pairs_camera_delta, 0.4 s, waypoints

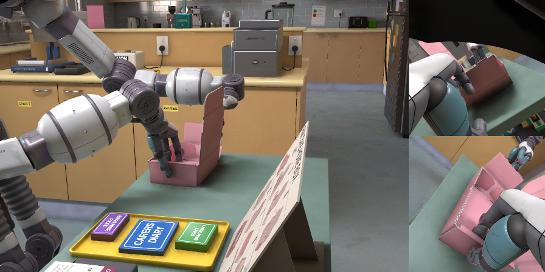R -95 93 1365, 22 96 18, 34 -25 91, 4, tips 21 40 153, 31 63 154, 5 65 153. L 31 -2 1658, -13 96 -25, 27 28 92, 31, tips 24 -23 135, 24 -94 137, 9 -54 93. Base. Camera 1269, -2 -97 -26

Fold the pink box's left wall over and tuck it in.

R: position x=+1 y=+5 z=+2 rotation rx=+0.1 ry=-0.2 rz=+0.1 grip=-4 thumb thumb_x=+2 thumb_y=+26 thumb_z=-8 index index_x=-2 index_y=-14 index_z=-6 middle middle_x=+1 middle_y=-5 middle_z=-3 | L: position x=-8 y=+5 z=-10 rotation rx=+1.6 ry=+0.0 rz=-0.1 grip=+1 thumb thumb_x=+0 thumb_y=+0 thumb_z=+0 index index_x=+0 index_y=+0 index_z=+0 middle middle_x=+0 middle_y=+0 middle_z=+0 | base forward=+0 left=+0 turn_left=+0.0
